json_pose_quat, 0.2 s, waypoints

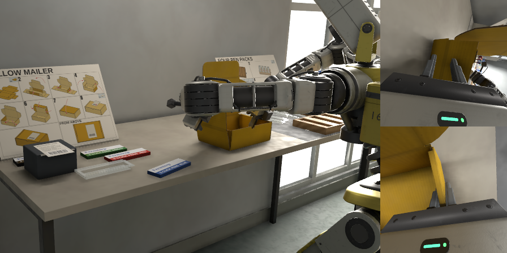R 527 -95 24, 41 4 -91, 7 -100 -1, 9. L 506 191 99, 48 -67 -56, 5 -62 79, 35. Base. Camera -578 1168 474, 74 -63 -26, -64 -77 4
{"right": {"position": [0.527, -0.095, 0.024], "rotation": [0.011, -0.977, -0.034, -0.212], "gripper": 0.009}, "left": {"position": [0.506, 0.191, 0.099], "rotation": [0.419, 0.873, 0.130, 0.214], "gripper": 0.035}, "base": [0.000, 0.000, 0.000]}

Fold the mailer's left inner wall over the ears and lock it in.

{"right": {"position": [0.527, -0.095, 0.022], "rotation": [0.007, -0.976, -0.035, -0.217], "gripper": 0.000}, "left": {"position": [0.508, 0.159, 0.095], "rotation": [0.377, 0.893, 0.123, 0.215], "gripper": 0.041}}
